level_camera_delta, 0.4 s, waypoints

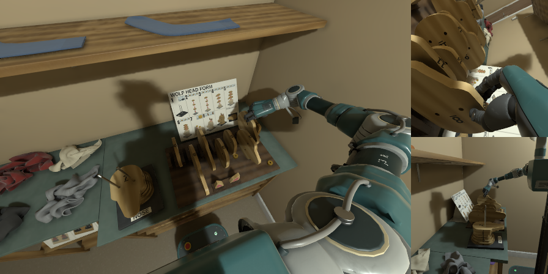R 232 527 507, -32 89 34, -92 -19 -35, 11, tips 15 34 124, 23 59 126, 6 61 125, -10 41 57, -22 41 52. Base. Head -20 53. Camera 723, 0 80 59, 100 0 0

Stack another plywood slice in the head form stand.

R499411500501500499489t502520492i498489496m499491496r500501499l500501499 B500500500 E500500
